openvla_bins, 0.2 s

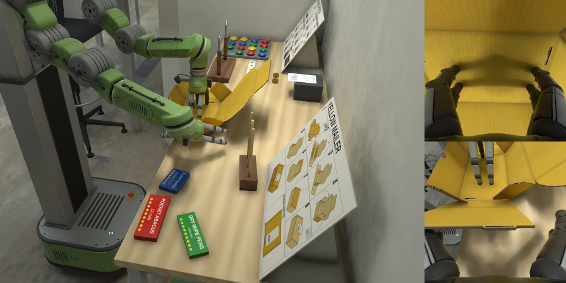R -59 -25 1218, 11 11 99, 99 11 -13, 126, tips 18 -101 127, 18 102 129, -18 102 129, -18 -102 129. L -52 -121 1413, -1 82 57, 18 -56 81, 125, tips 19 71 147, 18 -70 147, -18 -71 147, -18 70 147. Base. Camera 1583, 2 -82 -58

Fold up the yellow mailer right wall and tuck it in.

135 119 146 133 128 128 255 128 128 128 128 128 128 128 128 128 128 128 128 128 128 128 128 128 128 222 128 128 128 128 128 128 128 128 128 128 128 128 128 128 128
